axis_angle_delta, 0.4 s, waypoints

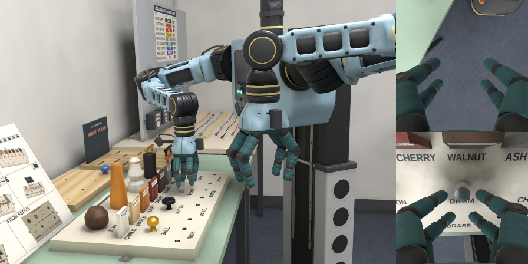R 274 -107 868, -2 -2 -100, -57 -82 3, 38, tips 18 -28 131, 19 27 131, -19 18 129, -19 -18 129. L 303 362 1013, 0 0 -100, -100 0 0, 60, tips 18 38 131, 19 -38 131, -19 -38 131, -19 38 131. Base. Camera 688 984 1238, -38 -91 -19, -92 39 -4

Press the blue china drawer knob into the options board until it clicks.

right position: 5.6 -1.9 6.4; rotation: 0.08 0.01 1.00 6.3; gripper: 4.2; thumb: 0.0 -0.1 0.1; index: 0.0 0.2 0.0; middle: 0.0 1.0 0.2; ring: 0.0 -1.0 0.2
left position: 0.0 0.0 0.0; thumb: 0.0 0.0 0.0; index: 0.0 -0.1 0.0; middle: 0.0 0.0 0.0; ring: 0.0 0.0 0.0
base: 0.0 0.0 0.0
